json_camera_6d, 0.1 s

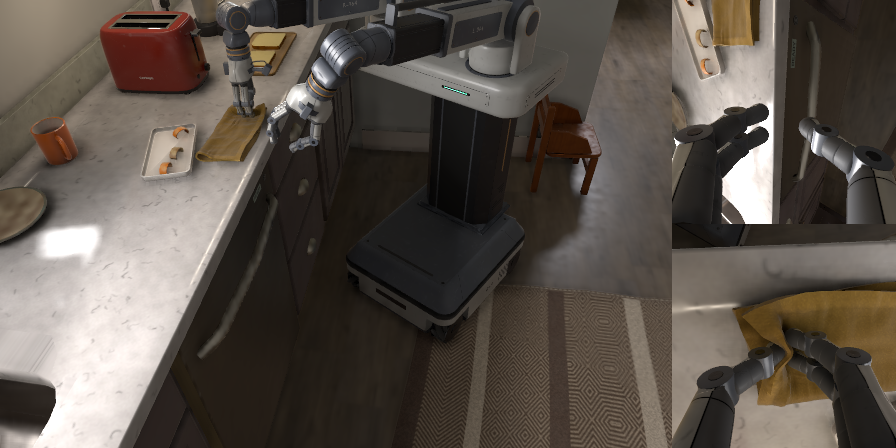R -236 -307 1457, 6 79 60, -19 60 -77, 0, tips 0 -7 145, 12 8 147, -12 10 147. L -108 -180 1155, -50 55 67, 84 48 23, 27, tips 0 22 145, 12 -21 146, -12 -21 146. Camera 1682, -7 -73 -68
{"right": {"position": [-0.236, -0.307, 1.457], "rotation": [0.979, 0.068, -0.191, -0.193, 0.603, -0.774], "gripper": 0.000, "thumb": [0.000, -0.007, 0.145], "index": [0.012, 0.008, 0.147], "middle": [-0.012, 0.010, 0.147]}, "left": {"position": [-0.108, -0.180, 1.155], "rotation": [0.200, -0.680, 0.706, 0.845, 0.484, 0.227], "gripper": 0.027, "thumb": [0.000, 0.022, 0.145], "index": [0.012, -0.021, 0.146], "middle": [-0.012, -0.021, 0.146]}}

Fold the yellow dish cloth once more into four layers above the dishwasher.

{"right": {"position": [-0.236, -0.307, 1.457], "rotation": [0.979, 0.068, -0.191, -0.193, 0.603, -0.774], "gripper": 0.020, "thumb": [0.000, -0.023, 0.145], "index": [0.012, 0.023, 0.146], "middle": [-0.012, 0.023, 0.146]}, "left": {"position": [-0.108, -0.180, 1.155], "rotation": [0.200, -0.680, 0.706, 0.845, 0.485, 0.227], "gripper": 0.026, "thumb": [0.000, 0.022, 0.145], "index": [0.012, -0.021, 0.146], "middle": [-0.012, -0.022, 0.147]}}
